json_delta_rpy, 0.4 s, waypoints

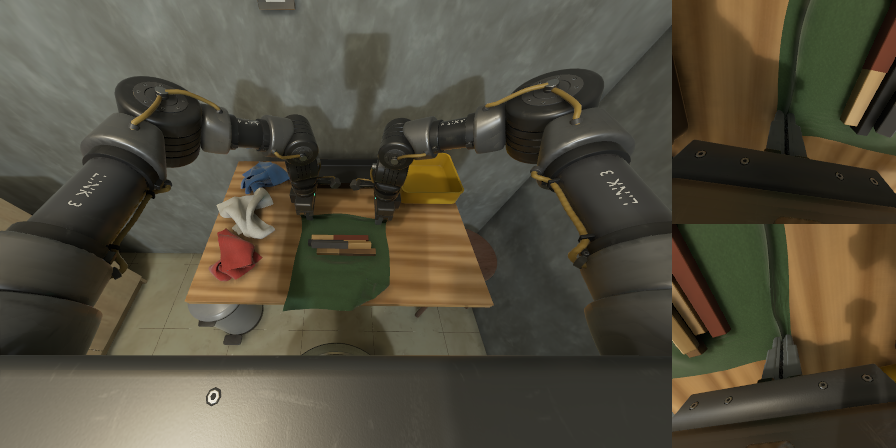R 549 -134 13, 0 0 -100, 100 -6 0, 2. L 566 84 13, 0 -1 -100, -100 6 -1, 2. Base. Head 0 55. Camera 121 0 601, 57 0 -82, 0 -100 0

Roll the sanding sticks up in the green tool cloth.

{"right": {"position": {"x": 16.3, "y": -0.7, "z": 3.7}, "rotation": {"roll": 0.0, "pitch": 0.1, "yaw": -0.1}}, "left": {"position": {"x": 15.5, "y": -0.1, "z": 4.4}, "rotation": {"roll": 0.0, "pitch": 0.1, "yaw": 0.0}, "grip": 0.05}}
